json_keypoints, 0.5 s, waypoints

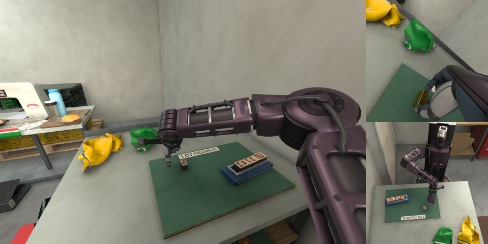R 551 -37 83, 0 0 -100, 100 -4 0, 16, tips 13 19 104, 13 59 105, 5 37 57, -8 33 51, -17 33 46. Base. Camera 142 -17 405, 90 -16 -40, -18 -98 0
{"arm": {"points": [550.7, -36.9, 203.5, 533.0, -36.3, 83.4, 568.7, -37.7, 83.5], "thumb": [12.8, 19.3, 104.2], "index": [13.1, 58.8, 105.2], "middle": [5.1, 36.6, 56.7], "ring": [-8.0, 33.4, 51.2], "little": [-17.3, 32.9, 46.1]}, "base": [0.0, 0.0, 0.000]}

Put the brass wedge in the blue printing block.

{"arm": {"points": [527.8, -136.9, 212.8, 517.5, -137.4, 92.7, 538.5, -135.3, 92.8], "thumb": [13.7, 32.7, 101.2], "index": [15.1, 43.8, 101.2], "middle": [5.2, 37.1, 53.6], "ring": [-8.0, 33.8, 48.7], "little": [-17.3, 32.9, 43.8]}, "base": [-0.2, -0.2, 0.000]}
